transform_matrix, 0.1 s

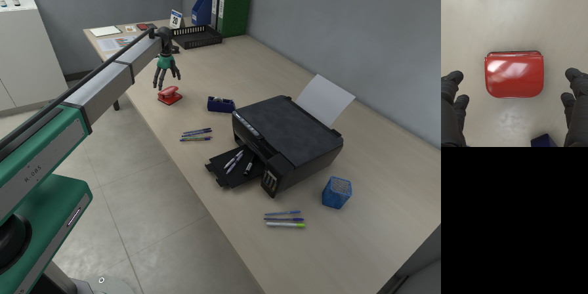R 89 997 102, -1 0 -100, 40 92 0, 126, tips 18 -74 147, 18 74 147, -18 74 147, -18 -74 147. Camera 543 -143 816, -8 71 -70, 98 19 9
matrix: -0.917 0.399 -0.007 0.089 0.399 0.917 0.001 0.997 0.007 -0.002 -1.000 0.102; gripper: 0.126; thumb: 0.018 -0.074 0.147; index: 0.018 0.074 0.147; middle: -0.018 0.074 0.147; ring: -0.018 -0.074 0.147

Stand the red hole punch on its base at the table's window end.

matrix: -0.917 0.399 -0.007 0.089 0.399 0.917 0.001 0.997 0.007 -0.001 -1.000 0.089
